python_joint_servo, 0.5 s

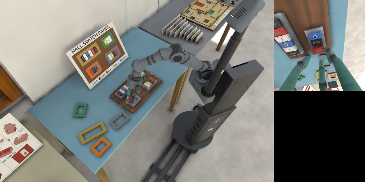R joints -97 23 45 75 -148 -57 110, 122 662 1027, -15 26 -96, -52 -84 -14, 51. Torso joints 841. Base. Camera -592 906 2219, 53 -22 -82, -36 -93 1
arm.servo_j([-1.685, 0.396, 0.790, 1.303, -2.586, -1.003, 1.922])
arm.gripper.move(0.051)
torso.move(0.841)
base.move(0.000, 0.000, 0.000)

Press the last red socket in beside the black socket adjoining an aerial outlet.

arm.servo_j([-1.691, 0.398, 0.804, 1.316, -2.601, -0.971, 1.914])
arm.gripper.move(0.039)
